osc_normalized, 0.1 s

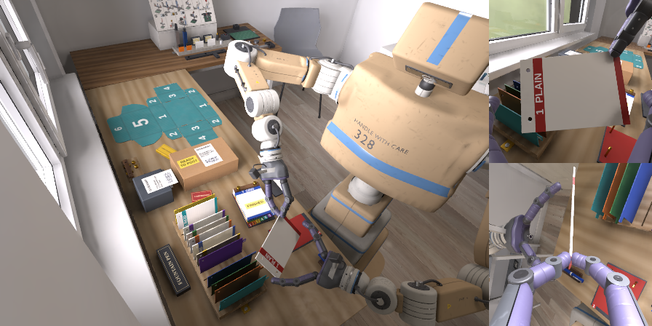R 438 -103 248, 33 63 -70, 6 -76 -65, 0, tips 0 -6 145, 0 6 145. L 486 -26 205, 19 -96 -20, -96 -22 15, 126, tips 0 91 135, 0 -90 136. Base. Camera 861 111 914, -52 -45 -72, -70 71 7

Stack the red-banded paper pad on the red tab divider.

[0.000, 0.000, 0.000, 0.000, 0.000, 0.000, 1.00, 0.000, -0.038, 0.025, 0.000, 0.050, 0.038, 0.000, 0.000, 0.000, 0.000, 0.000, 0.000, -1.00, 0.000, 0.000, 0.000, 0.000, 0.000, 0.000, 0.000, 0.000, 0.000]
